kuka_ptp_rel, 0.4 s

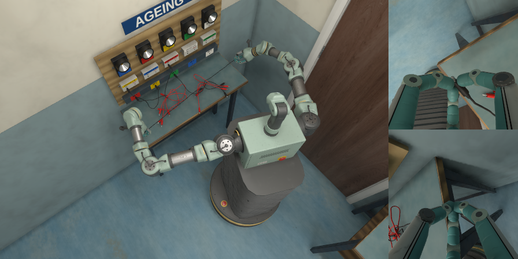R joints 90 17 -124 40 -28 46 -81, 754 -102 823, 40 61 -68, -37 -58 -73, 0, tips 0 -5 149, 4 4 148, -5 4 148. L joints 122 98 -112 95 -138 125 -27, 300 629 878, 0 0 -100, 94 35 0, 5, tips 0 15 131, 5 -4 131, -8 -5 132. Torso joints 264. Base. Camera -445 446 2298, 45 -8 -89, -24 -97 -3

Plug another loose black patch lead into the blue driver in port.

R: PTP_REL {A1 0.01, A2 0.02, A3 0.01, A4 0.05, A5 -0.02, A6 -0.03, A7 0.03}
R: GRIP(45.7)
L: PTP_REL {A1 -0.12, A2 0.14, A3 0.22, A4 0.17, A5 -0.21, A6 0.13, A7 0.16}
L: GRIP(0.0)
